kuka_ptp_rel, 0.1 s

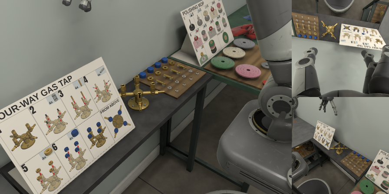R joints -4 21 11 59 -49 126 -126, 599 106 490, 0 0 -100, -9 100 0, 142, tips 0 -85 178, 30 123 158, 0 80 181, -30 123 159. Torso joints 699. Base. Camera 8 666 727, 49 -62 -61, -79 -62 0

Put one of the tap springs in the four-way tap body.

PTP_REL {A1 1.43, A2 -1.38, A3 0.26, A4 4.25, A5 2.81, A6 -4.53, A7 -0.58}
GRIP(131.7)
SET_thumb({thumb_x 0.0, thumb_y 2.8, thumb_z -0.2})
SET_middle({middle_x 0.0, middle_y -3.6, middle_z 0.0})
